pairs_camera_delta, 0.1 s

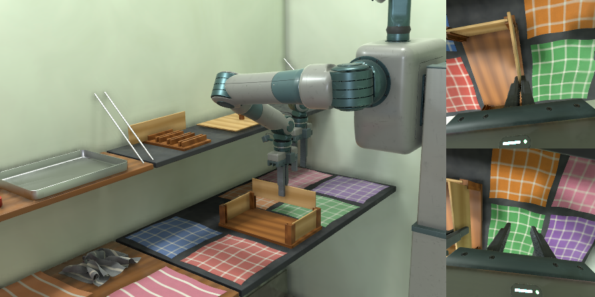R 305 70 2146, 3 96 27, 64 -23 73, 55. L 223 164 1990, 4 96 26, 65 -23 73, 5. Base. Camera 816, -4 -96 -27

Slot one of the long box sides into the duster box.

R: position x=+0 y=+0 z=+0 | L: position x=+1 y=+5 z=+2 grip=-5 | base forward=+0 left=+0 turn_left=+0.0
